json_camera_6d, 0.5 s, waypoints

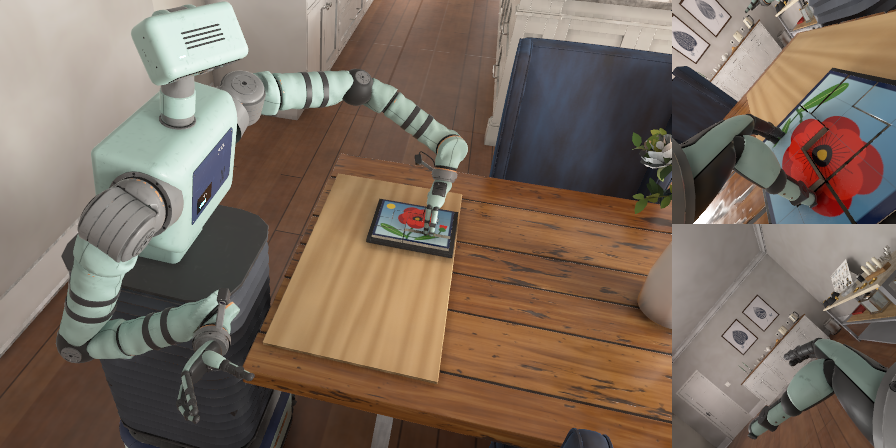R -176 261 858, 68 37 -63, -73 40 -55, 81, tips 13 -10 103, 18 89 104, 3 90 105. L 250 -6 1485, -5 77 63, 25 -60 76, 77, tips 13 5 104, 17 -85 106, 3 -84 105. Base. Camera 1733, 3 -77 -63
{"right": {"position": [-0.176, 0.261, 0.858], "rotation": [-0.046, -0.838, -0.543, -0.735, 0.396, -0.550], "gripper": 0.081, "thumb": [0.013, -0.010, 0.103], "index": [0.018, 0.089, 0.104], "middle": [0.003, 0.090, 0.105]}, "left": {"position": [0.250, -0.006, 1.485], "rotation": [-0.967, -0.196, 0.162, 0.249, -0.605, 0.756], "gripper": 0.077, "thumb": [0.013, 0.005, 0.104], "index": [0.017, -0.085, 0.106], "middle": [0.003, -0.084, 0.105]}, "base": [0.000, 0.000, 0.000]}

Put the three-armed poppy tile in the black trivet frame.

{"right": {"position": [-0.177, 0.261, 0.858], "rotation": [-0.046, -0.838, -0.544, -0.735, 0.397, -0.550], "gripper": 0.081, "thumb": [0.013, -0.010, 0.103], "index": [0.018, 0.089, 0.104], "middle": [0.003, 0.090, 0.105]}, "left": {"position": [0.250, -0.007, 1.484], "rotation": [-0.967, -0.196, 0.162, 0.250, -0.604, 0.757], "gripper": 0.081, "thumb": [0.013, 0.010, 0.104], "index": [0.017, -0.088, 0.105], "middle": [0.003, -0.090, 0.105]}, "base": [0.000, 0.000, 0.000]}
